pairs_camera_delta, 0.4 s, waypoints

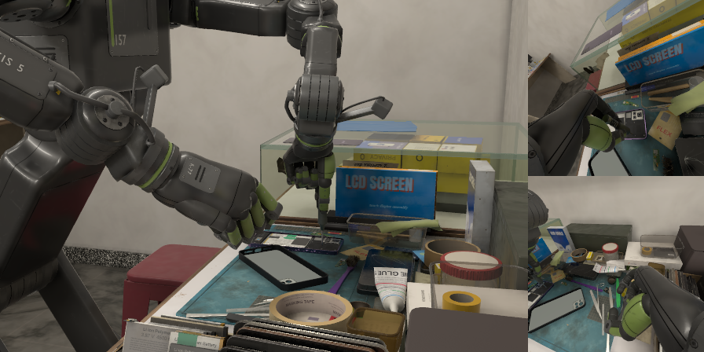R -29 63 728, 20 62 76, 95 5 -30, 16, tips 17 25 107, 17 69 108, 6 44 74, -10 40 66, -21 39 59. L 97 47 1008, 8 96 26, 12 25 -96, 2, tips 17 -34 124, 16 -56 126, 6 -45 62, -10 -44 55, -20 -38 54. Base. Camera 349, -1 -98 -21

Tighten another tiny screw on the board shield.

R: position x=+0 y=+0 z=+0 grip=+1 thumb thumb_x=+0 thumb_y=-1 thumb_z=+0 index index_x=+0 index_y=+1 index_z=+0 middle middle_x=+0 middle_y=+0 middle_z=-1 little little_x=+0 little_y=+0 little_z=+0 | L: position x=+0 y=+5 z=+2 grip=-2 thumb thumb_x=+1 thumb_y=-18 thumb_z=-6 index index_x=+4 index_y=+19 index_z=-8 ring ring_x=+0 ring_y=+0 ring_z=+0 little little_x=+1 little_y=+0 little_z=+0 | base forward=+0 left=+0 turn_left=+0.0
